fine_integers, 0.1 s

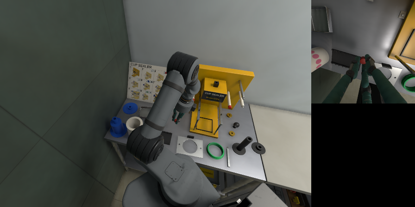R 383 -250 113, 7 12 -99, 19 -98 -10, 19. Base. Head -31 48. Camera 8 128 858, 57 -34 -75, -51 -86 0
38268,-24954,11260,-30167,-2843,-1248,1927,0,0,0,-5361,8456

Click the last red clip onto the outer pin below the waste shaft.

34708,-22722,13760,-29136,-1988,-2666,41,-11,-8,0,-5359,8456
